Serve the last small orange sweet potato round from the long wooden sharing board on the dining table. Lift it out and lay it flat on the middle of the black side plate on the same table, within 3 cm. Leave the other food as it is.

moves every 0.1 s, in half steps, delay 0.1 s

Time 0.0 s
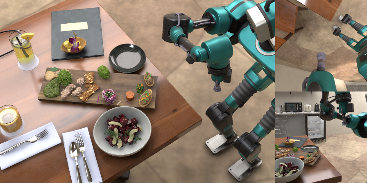C556 R561772433512599489527507596040e530763492

hold
R488510507496502509500e491496520
R468526521486502523500e478486554
R446540534482502531500e471480584
R431548545482504533500e467500591
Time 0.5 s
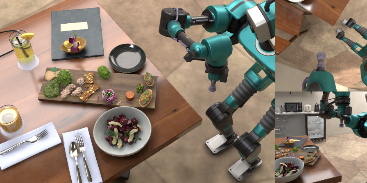C556 R556776436500598482527517595040e528761498

R424552549482504533500e467520591
R422552551482504533500
R421548553482504533500
R421546555482504533500
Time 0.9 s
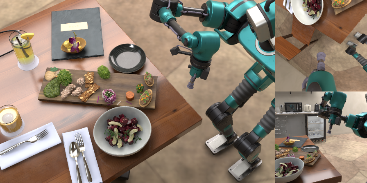C556 R539787447475592469523537590040e521764518

R421546555484504531500
R421546555485504529500
R421546553489502520500
R421548553498502510500
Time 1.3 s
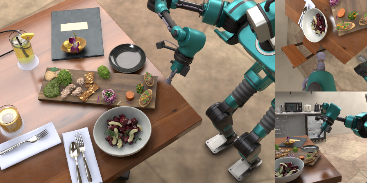C556 R522798459455579459515552584040e519773540

R422552551507502498500
R422554549517500488500
R426560544523500481500
R429570538527502476500
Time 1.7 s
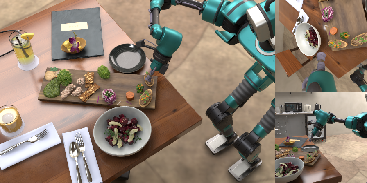C556 R504809470458584466517544588040e522781554

R442570527527502474500
R459564515527500476500
R476550506523500481500
R489534502515500489500
